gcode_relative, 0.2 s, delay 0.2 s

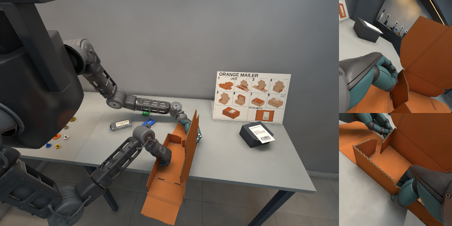R 397 55 865, -23 7 -97, 97 -3 -24, 0, tips 15 39 122, 18 51 122, 4 51 122, -12 49 119. L 547 166 900, -2 -94 -34, -100 3 -1, 0, tips 19 -59 111, 20 -71 125, 4 -65 122, -12 -70 122. Base. Camera 505 -424 1607, -9 75 -66, 99 10 -2

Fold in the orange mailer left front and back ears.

T1 G91 G1 X-0.6 Y-0.2 Z-0.5
T2 G91 G1 X2.6 Y-4.4 Z-0.5
T2 M100 (thumb) 0.7 -3.6 -2.6
T2 M100 (index) 0.1 2.0 -1.2
T2 M100 (middle) 0.0 1.7 0.7
